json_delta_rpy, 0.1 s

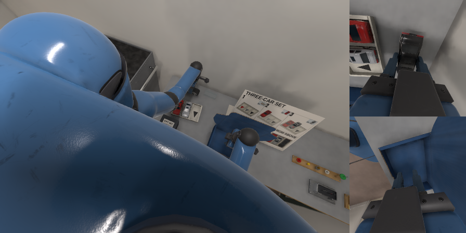R 382 -109 157, 13 4 -99, 97 18 14, 27. L 594 293 59, 1 0 -100, 97 23 1, 50. Base. Camera 76 37 887, 29 24 -93, 63 -77 0

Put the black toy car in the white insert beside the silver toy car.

{"left": {"position": {"x": -6.1, "y": -8.0, "z": 18.5}, "rotation": {"roll": 0.0, "pitch": -0.2, "yaw": -5.2}, "grip": 0.43}}
